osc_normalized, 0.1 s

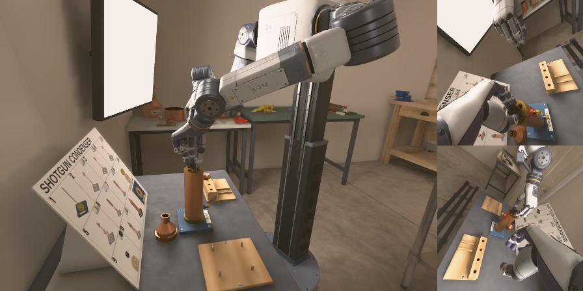R 405 -71 240, 1 0 -100, 62 79 1, 35, tips 15 21 124, 24 71 125, 7 72 125, -10 40 66, -22 39 60. L 531 113 201, 0 0 -100, -10 100 0, 16, tips 16 -28 124, 24 -59 125, 6 -59 126, -10 -43 56, -22 -42 51. Base. Camera 815 694 464, -51 -80 -31, -85 53 3

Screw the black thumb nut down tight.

[0.000, 0.000, 0.000, 0.000, 0.000, 0.000, 0.27, 0.000, 0.000, 0.000, 0.000, 0.000, 0.000, 0.000, 0.000, 0.000, 0.000, 0.000, 0.000, 0.000, 0.000, 0.000, -0.002, 0.000, 0.000, -0.012, -0.002, -0.295, 0.96, 0.000, 0.000, 0.000, 0.000, 0.000, 0.000, 0.000, 0.000, 0.000, 0.000, 0.000, 0.000, 0.000, 0.000, 0.000, 0.000, 0.000, 0.000]
